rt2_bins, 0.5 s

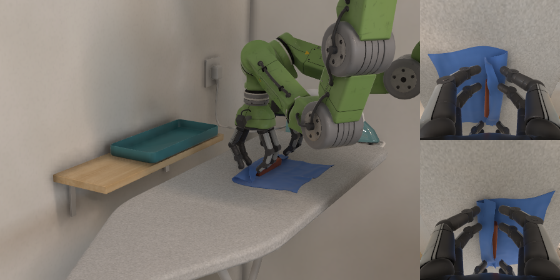R 419 -160 -1, 0 0 -100, -100 -3 0, 32, tips 18 -24 146, 18 24 146, -18 24 146, -18 -24 147. L 410 1 -2, 0 1 -100, 100 3 0, 32, tips 18 25 146, 18 -23 146, -18 -24 146, -18 23 146. Base. Camera -358 1422 510, 51 -81 -27, -84 -54 1

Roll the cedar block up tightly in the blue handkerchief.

0 127 134 127 135 128 128 192 128 129 128 128 127 128 128 127 128 128 129 128 128 125 128 121 127 128 195 128 127 128 128 129 128 128 130 129 128 127 129 128 128 128
